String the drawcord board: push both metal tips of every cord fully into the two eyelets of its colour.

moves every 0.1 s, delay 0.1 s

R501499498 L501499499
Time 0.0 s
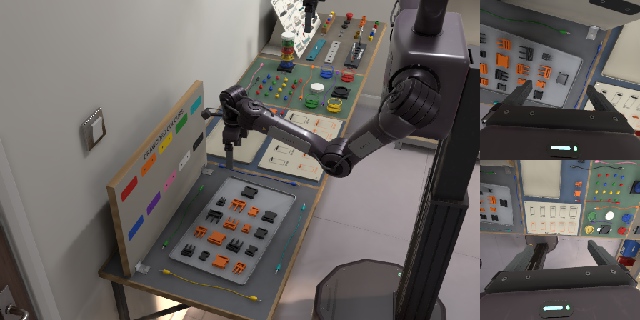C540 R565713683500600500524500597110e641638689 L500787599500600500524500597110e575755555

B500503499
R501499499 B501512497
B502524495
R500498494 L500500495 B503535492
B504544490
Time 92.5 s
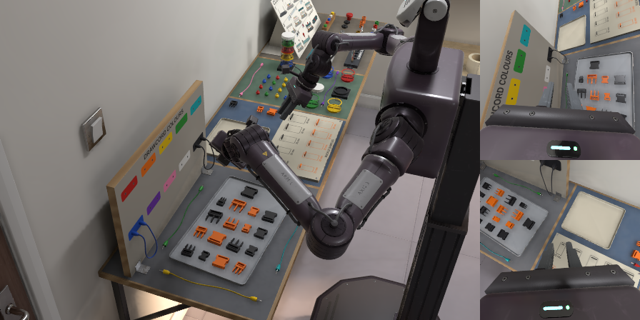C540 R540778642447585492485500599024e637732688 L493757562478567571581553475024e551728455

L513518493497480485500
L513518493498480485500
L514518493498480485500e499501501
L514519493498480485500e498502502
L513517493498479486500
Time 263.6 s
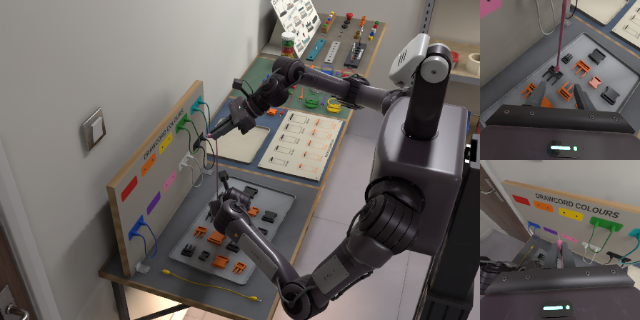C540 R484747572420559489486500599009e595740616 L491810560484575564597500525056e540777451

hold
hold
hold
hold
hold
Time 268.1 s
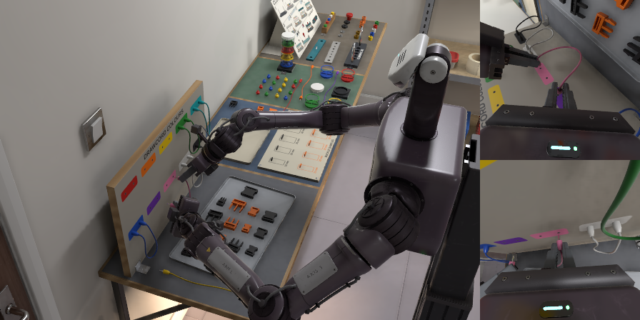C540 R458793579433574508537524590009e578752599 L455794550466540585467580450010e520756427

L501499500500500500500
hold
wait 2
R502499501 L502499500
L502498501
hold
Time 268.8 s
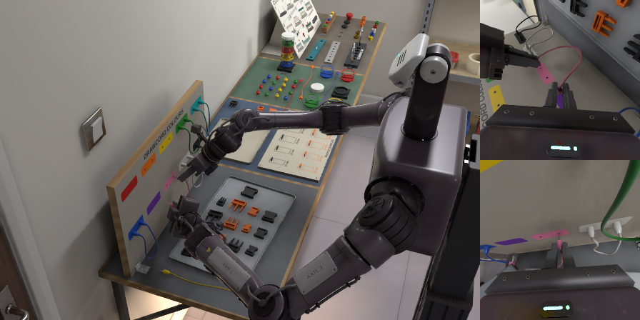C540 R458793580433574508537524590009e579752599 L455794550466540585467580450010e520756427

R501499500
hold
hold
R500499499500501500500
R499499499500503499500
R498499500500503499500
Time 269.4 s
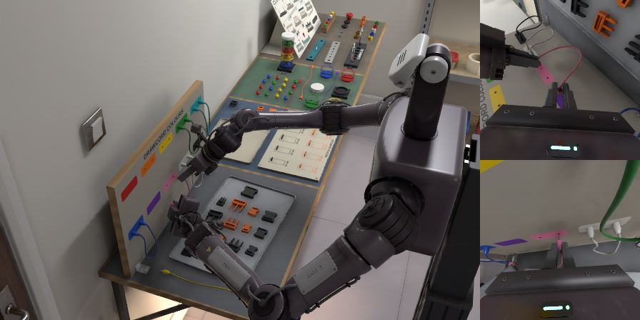C540 R458793580434574509539523589009e578752598 L455794550466540585467580450010e520756427

R498499501
R499498500
R499498500
R499499501
R499499501
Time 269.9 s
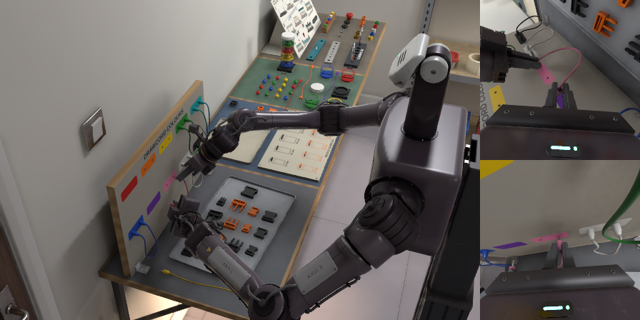C540 R457793580434575510540523589009e576752598 L455794550466540585467580450010e520756427

R498499501
R498499501 L501500500
R498499501
R498499501
R498499501
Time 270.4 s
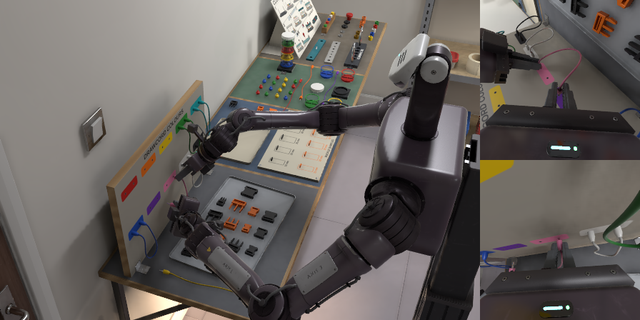C540 R456793580434575510540523589009e576752597 L455794550466540585467580450010e520756428

hold
hold
hold
R498499501
R496499502
R494499503
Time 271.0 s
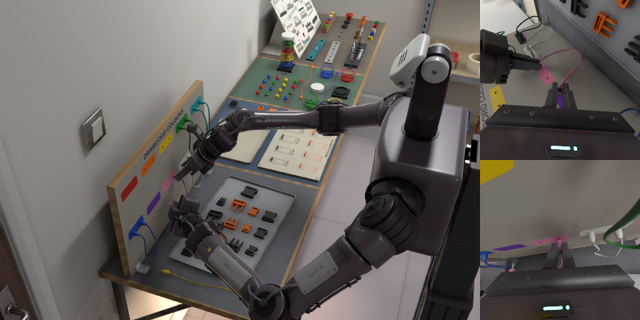C540 R455793581434575510540523589009e575751597 L455794550466540585467580450010e520756428

R493499503
R493499503
R494499503
R493499504
R492499504
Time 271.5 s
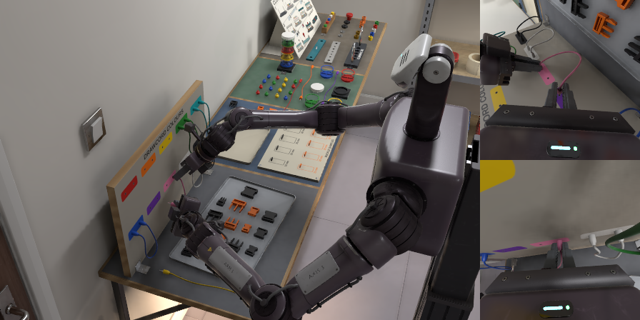C540 R454793581435575509539523589009e573750596 L456793550466540585467580450010e520756428

R490499505
R489499505
R488499506
R487500506
R486500506
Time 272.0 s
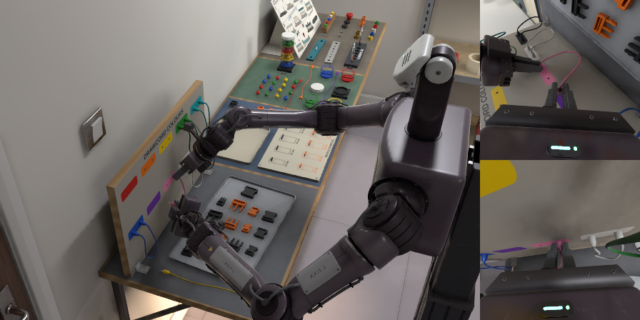C540 R453792582435576509539523589011e572750595 L456793550466540585467580450010e520756428

R487501505
R499501501500501501500
hold
hold
hold
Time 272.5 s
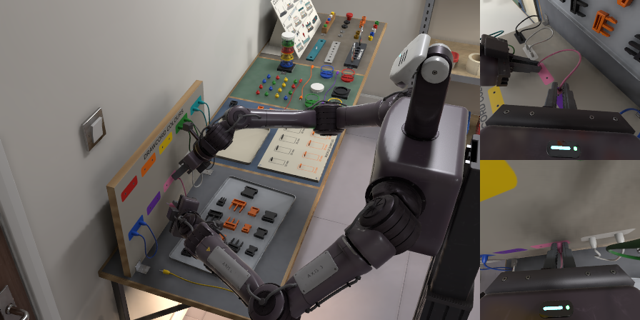C540 R453792581435576509539523589010e573750596 L455794550466540585468580450010e520756428

hold
hold
R499501500500501502500
R501501500
hold
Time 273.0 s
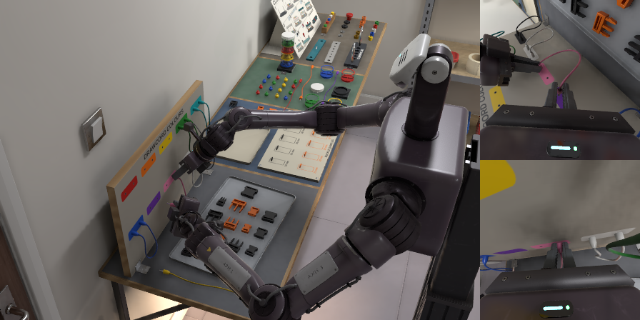C540 R453792581434574510539524589010e574751596 L455794550466540585467580450010e520756428

hold
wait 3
R502500500500501500514
hold
hold
hold
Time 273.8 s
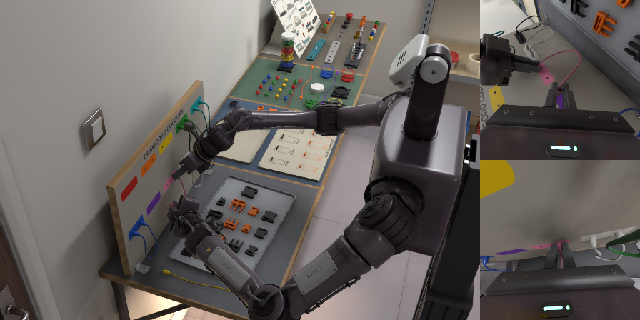C540 R453792581434574510540524589012e574751596 L455794550466540585468580450010e520756427

hold
R501499499
R502498499
R507495498
R514492499501499500500
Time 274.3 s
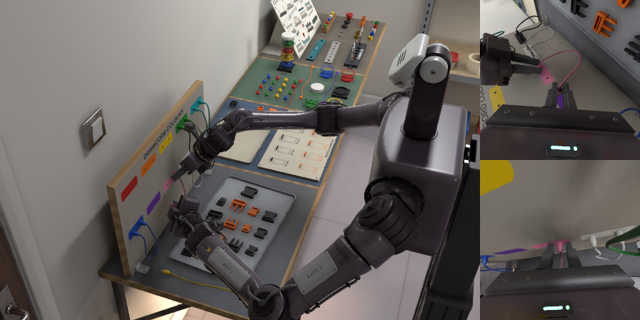C540 R454792581434574510540524588024e575751597 L455794550466540585468580450010e520756427

R522489499501498499500
R530487503501497499500 L502499502
R537490510503494498500 L504499508501498500500
R541494519505491496500 L506499516503495500500
R543498524506489495500e527492523 L509500526505493499500
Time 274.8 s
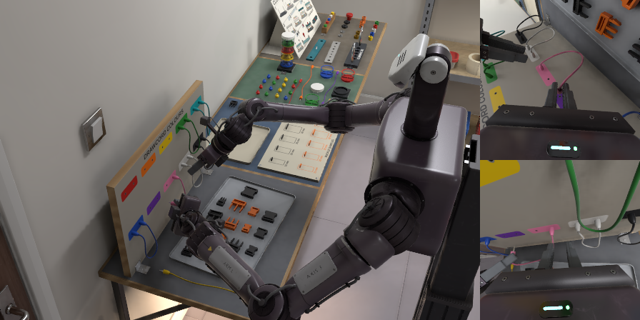C540 R471787585436576508532517593024e586753605 L456794554464538585469581451010e521758430

R545500527506488495500e530489524 L510500533507492499500
R545500528506488495500e533488523 L507500533507491500500
R544499527507488495500 L503499528505493500500
R542499525506488495500 L496499519503495500500
R537499521505489495500 L491499511502497500500
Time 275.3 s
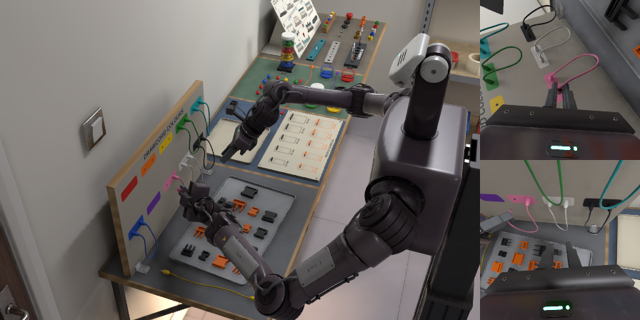C540 R495787599442581504512504599024e606746617 L458794570453530583477586455010e524765443

R526499515504492497500 L491499505
R516500508502495498500 L493499501
R507499503501498499500
hold
hold
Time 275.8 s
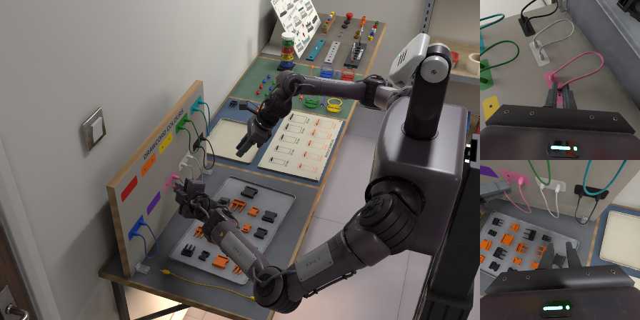C540 R503787604444583502503500600024e613742619 L455794571452530583477587456010e523764446

hold
R501499498
L501499498
hold
R501499498 L501499498
hold
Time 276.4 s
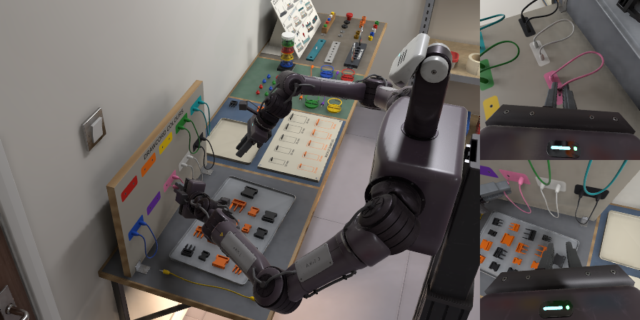C540 R503787604444583502503500600024e613742619 L455794571452530583477587456010e523764446

hold
hold
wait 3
L499498499
L498498499501501500500
L497498499
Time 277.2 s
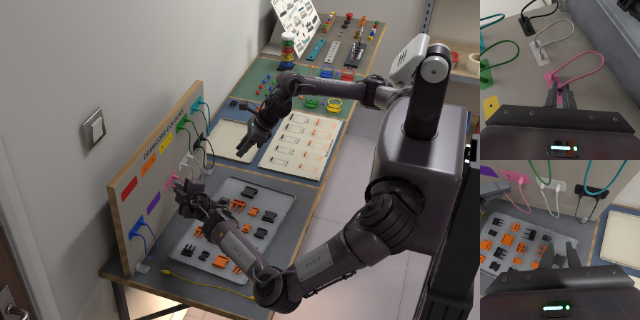C540 R503787604444583502503500600024e613742619 L455794571453529583477587456010e523764446

L498499499
L498499499
L499499500
L499499500
L499499500
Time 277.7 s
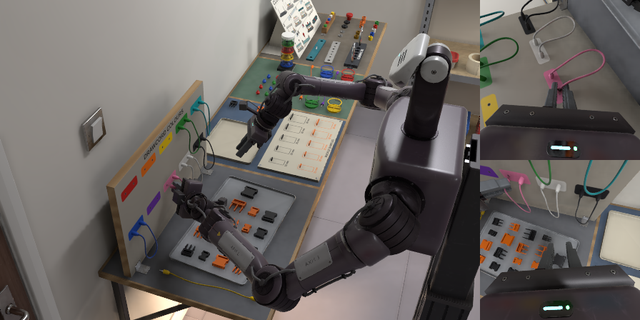C540 R503787604444583502503500600024e613742619 L453794572453529583477587457010e523763447

L498499500
L498499501
L497499501
L498499501
L498499501
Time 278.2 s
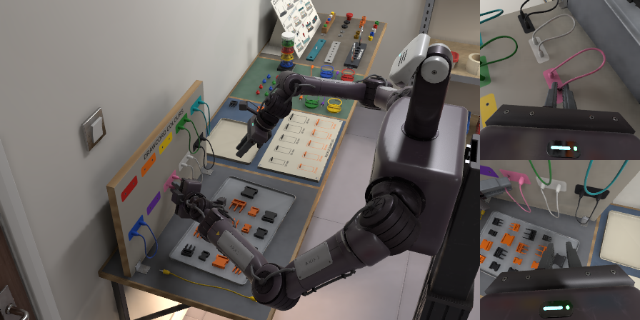C540 R503787603444583502503500600024e613742619 L452794572453529583477587457010e523763448

L498499501
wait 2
L497499501
L495499502
L494499502
L493498502
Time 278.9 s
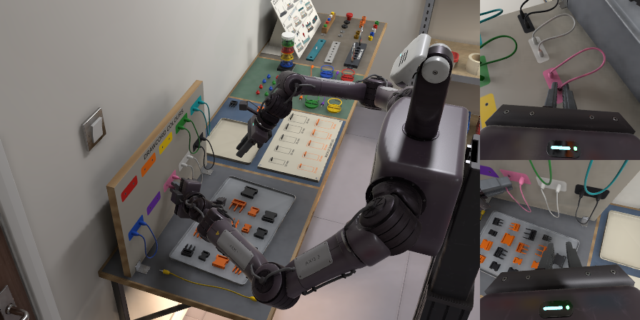C540 R504787603444583502503500600024e613742619 L452794572453529583477587457010e522763449

L491498503
L490498503
L489498504
L488498504
L487498504
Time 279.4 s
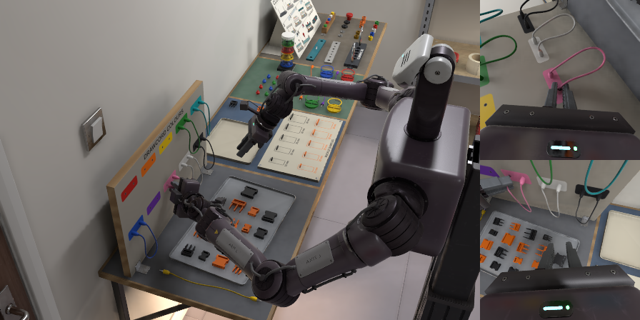C540 R504787603444583502503500600024e613743619 L451794572454530584477587457010e522762450

L486498504
L485498505
L484498505
L485498505
L500500500500500500500
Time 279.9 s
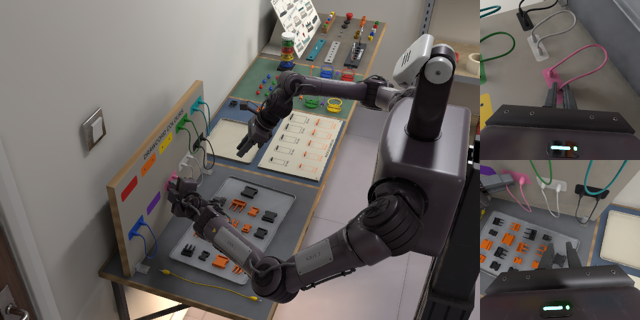C540 R503787604445583502503500600024e612743619 L450794573454530584477587456010e521761451

hold
hold
hold
hold
hold
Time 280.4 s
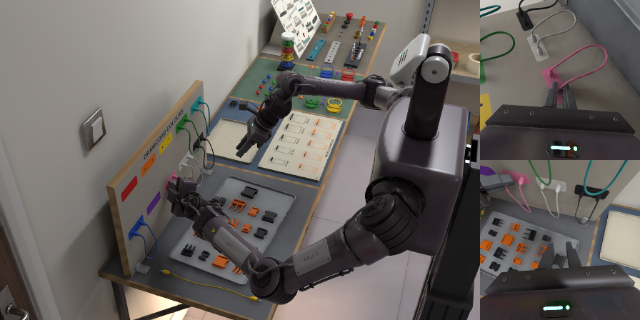C540 R503787604444583502503500600024e613742619 L450794573455530584477587457010e521761451

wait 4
L500500500500500500510
L500500500500500500509
hold
L501500499500499501500
L503500497501491505500
L506500494501482509500
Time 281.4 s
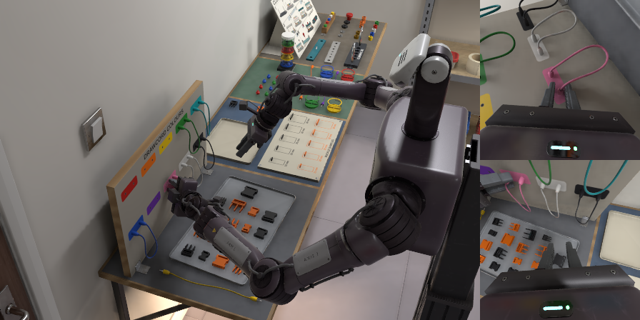C540 R503787604445583502503500600024e613742619 L450794573449528581477587456019e523763451

L509497492502478511500
L509496491502478512500
L507498493502478512500
L503498495502479511481
L502499497501486507500
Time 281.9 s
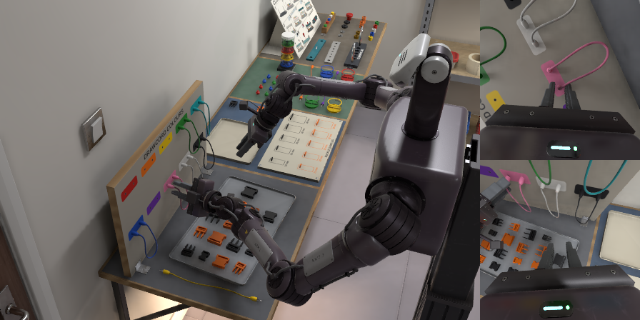C540 R504787604444583502503500600024e613742619 L453794570417511555478584450019e534771460

hold
hold
hold
hold
hold
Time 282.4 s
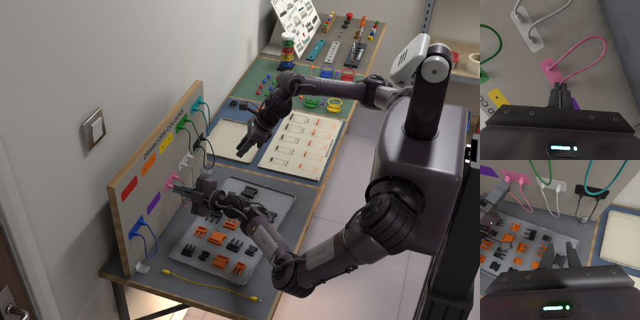C540 R503787603444583502503500600024e613742619 L453794570414509551479583449002e535772463

hold
hold
hold
hold
hold
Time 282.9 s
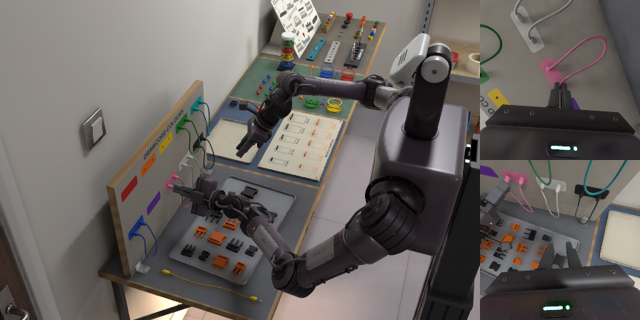C540 R503787604444583502503500600024e613742619 L453794570414509551479583449002e535772463

L500499499
L499498499500500499500
L498498500
L496498500500500500500
L494497501
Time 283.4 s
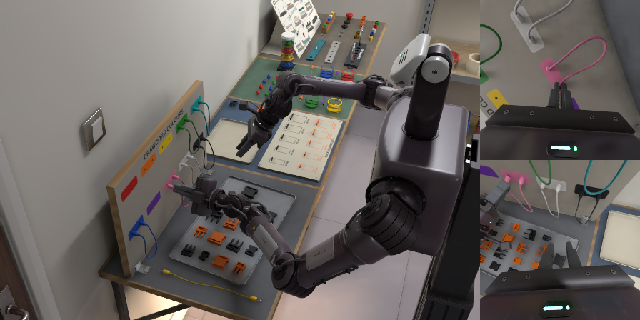C540 R504787603444583502503500600024e613742619 L453794570414510551480583448002e535771463

L493497501
L492497501
L490498501
L489498501
L490498501
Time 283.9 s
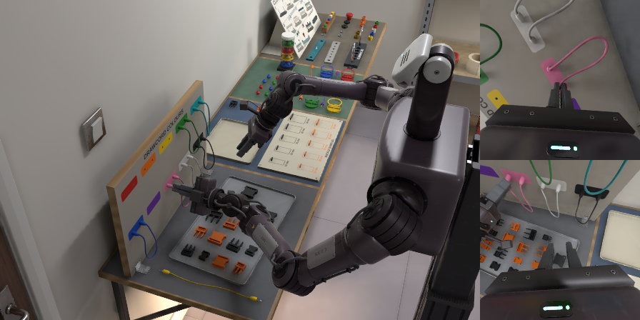C540 R504787603444583502503500600024e613743619 L452793570414510551479583449002e534771464

L491498501
L489498502
L488498502
L487498503
L485498503
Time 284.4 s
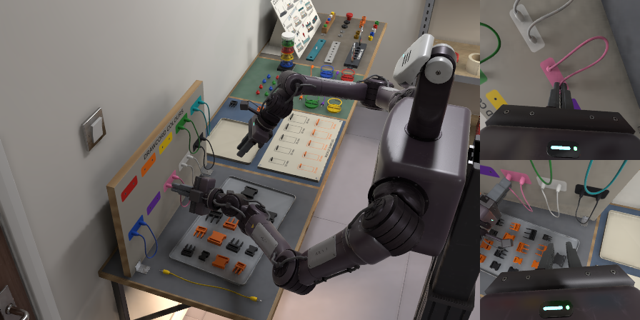C540 R504786603444583502503500600024e612743619 L452793570414510551480583448002e534771465

L484498504
L483498504
L498502500500500500500
hold
hold
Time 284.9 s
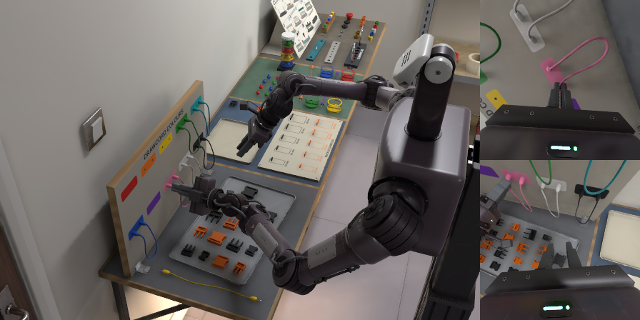C540 R503787604445583502503500600024e612743619 L452793570414510550479583449002e535771465

hold
hold
hold
L498501500
L500501499
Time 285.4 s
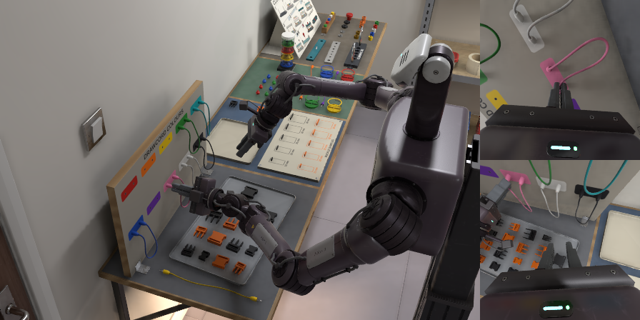C540 R503787604444583502503500600024e613743619 L452793570414510550479583449002e535771465

hold
hold
hold
L501499499500500500500
hold
hold
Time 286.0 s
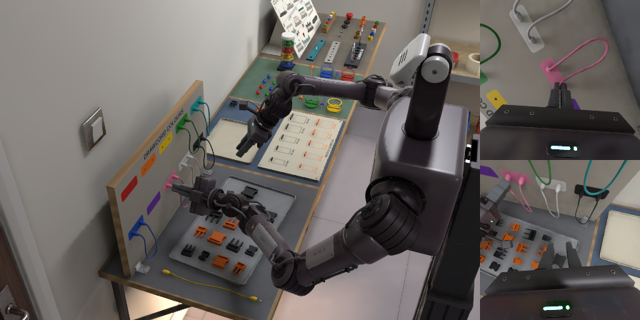C540 R503787604445583502503500600024e613743619 L452793570414510550479583449002e535771464

hold
hold
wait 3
L501499498500500500522
hold
hold
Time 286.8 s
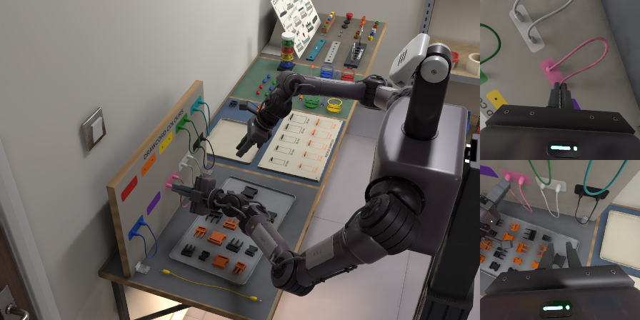C540 R503787604445583502503500600024e613742619 L452793570414510550479583448007e535771464

hold
hold
hold
R500500497500500500505 L501499498
R497501491 L506499496
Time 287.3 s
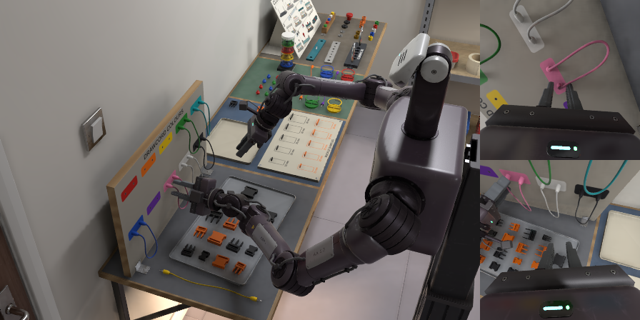C540 R503787603445583502503500600024e613743619 L453793570414510550479583448024e535771464

R493503483500500501500 L512499493500500499500
R488506472500500502500 L519499487501501498500
R483510463500500503500 L524499479504501496500
R480511457501500503500 L522499470509500492500
R479511455501500503500 L518500464514500487532
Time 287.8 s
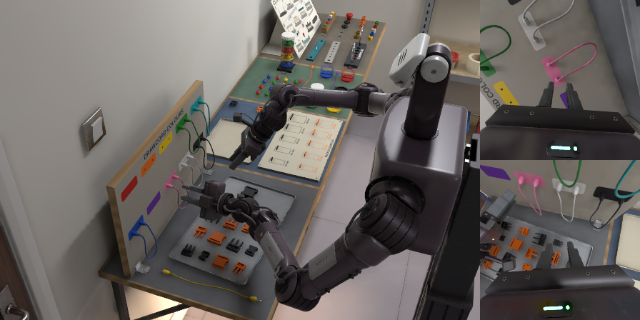C540 R495792588442581502503500600029e604749614 L462793561415513552486588454024e537776451

R479511455500500503500 L514500459517500484500
R479512457500500503500 L512501455518499482500
R479511456500500503500 L511501454519498481500
R480511456500500503500 L511501454519498480500
R480511456500500504500e478508480 L511502455518498480500
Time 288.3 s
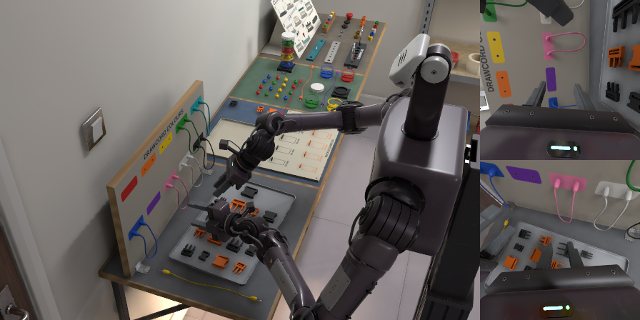C540 R482799564437578502503500600029e591758603 L468794537421525556520597486056e546777424

R480512456500500504500e477505479 L511502455517497480500
R479512457500500503500e476505477 L511502455517496479500
R479511457500500503500e476504475 L510502455517495479500
R480511457500500503500e476501475 L507502456516494479500
R480512457500500504500 L504501457516493479500
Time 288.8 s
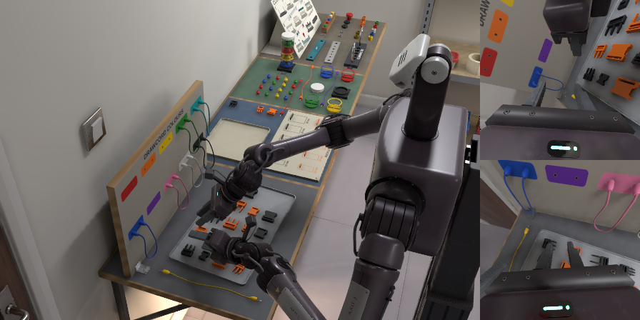C540 R470806540433574503504500600029e577760590 L473796512429537560557581518056e555767400

R479512457500500504500 L501501458516493478500
R480511458500499503500 L499502459515493478500e502467470
R481510460500499503500 L498502459515491478500e500465474
R483510464499500503500 L499501459514490478500
R488507473499500503500 L499501459513490478500
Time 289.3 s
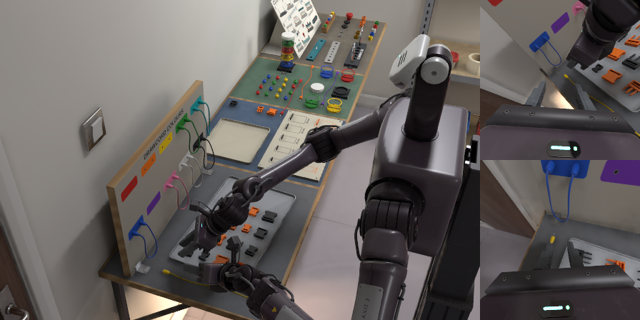C540 R458812518429571503503500600029e565759573 L472797488438549561578543546056e557747383

R493504483 L499501459513490479500
R497501494 L499501460512489480500
L500501465510490481500
L500500475507492486500
L500499484504495492500
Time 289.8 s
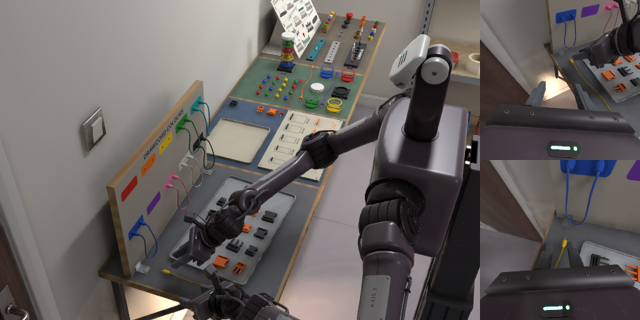C540 R455814513428570502503500600029e563759569 L470798469446558561576503564056e557729376

L501498491502497496500
hold
L502499500
hold
hold
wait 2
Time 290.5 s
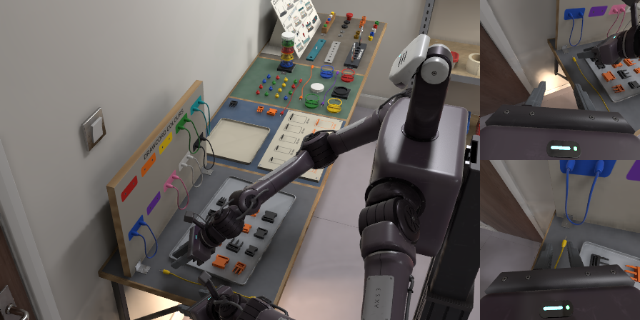C540 R455814513428570502503500600029e563759569 L470798466446559561575500566056e559730375

hold
R501499502 L502498501
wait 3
R498504502
R494511503
R489519504
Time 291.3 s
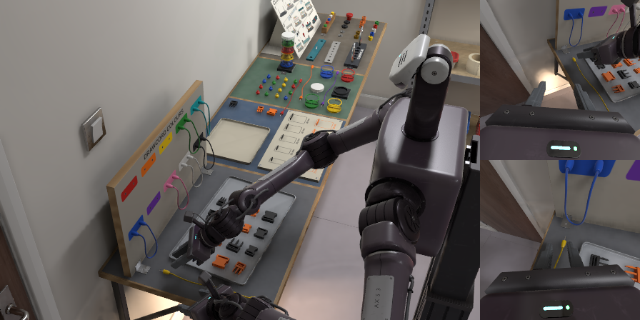C540 R454815514428570502503500600029e563758567 L470798467446559561575500566056e559730375

R487524504
R490523504
R494518503
R498511502
R501505501
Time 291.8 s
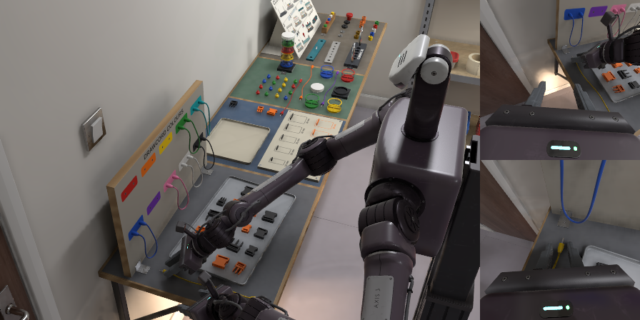C540 R448827516428570502503500600029e561758559 L470798467446559561575500566056e559730375

hold
hold
R502499500500500500471
hold
hold
hold
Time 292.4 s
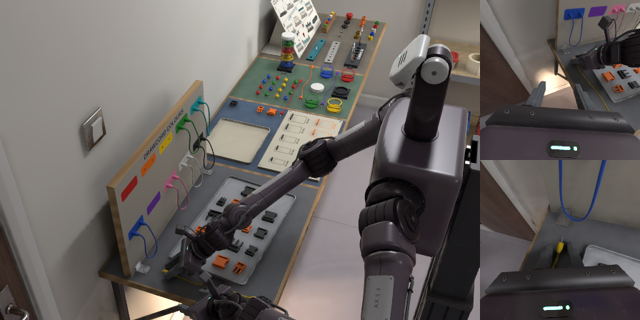C540 R448828516428570502503500600020e561758559 L470798467446559561575500566056e559730375

hold
hold
R502498501
R503493501e497496503
R504486501
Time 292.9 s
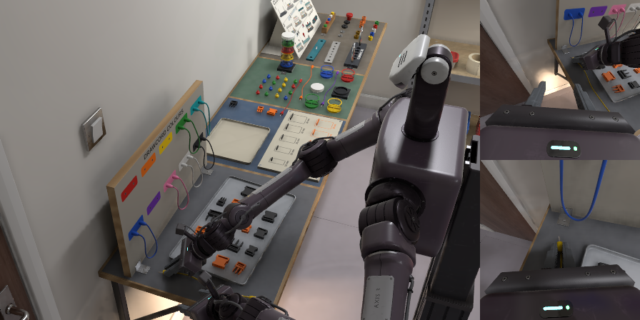C540 R449827515428570502503500600010e560758560 L470798467446559561575500566056e559730375

R506474501500500501500
R509464500
R512457499500500503500
R514453497500499506500
R516451495500499508500e503494523
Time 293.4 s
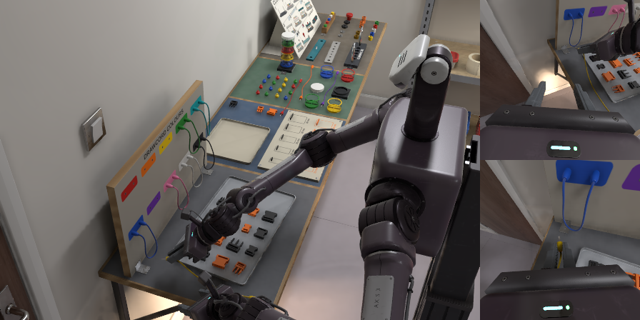C540 R454807515425566502502500600010e563757572 L470798467447559561575500566056e559730375

R517449494500499509500e502491522
R518449494500498509500e502491519
R518449494500498509500
R518448494500499510500
R518448494500499510500
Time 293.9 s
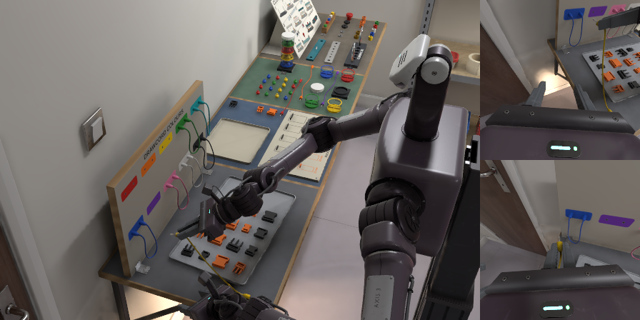C540 R463779511415552500499500600010e565752583 L470798467447559561575500566056e559730375

R520449497500498509500
R521449502499498509500e502488516
R523451506499498509500e504487518
R523454511499498508500
R522466517500499506500
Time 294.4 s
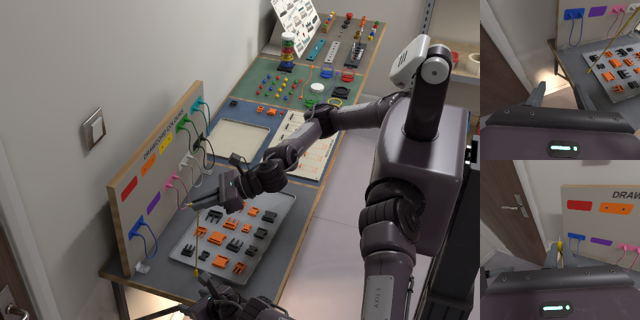C540 R474752512407537496496500600010e568747592 L470798467447559561575500566056e559730375

R520478523500499504500
R518489530
R517497535500499501500e529504525 L502499502
R517499536e532500526 L505500507500501500500e490494500
R517499537500499500500e534501523 L508501514499502499500e487494502
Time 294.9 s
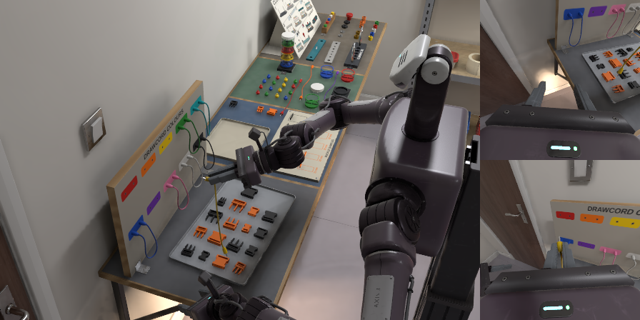C540 R485746528406533494494500600010e583749605 L471798468447559561575499566056e557729376

R517500536500499500500 L512503524498503498500e491513506
R516500535500499500500 L516504534497504498500e495531510
R515499531 L520505541497505498500
R513499528500499500500 L521506545497506498500
R511500523 L521506546497507498500
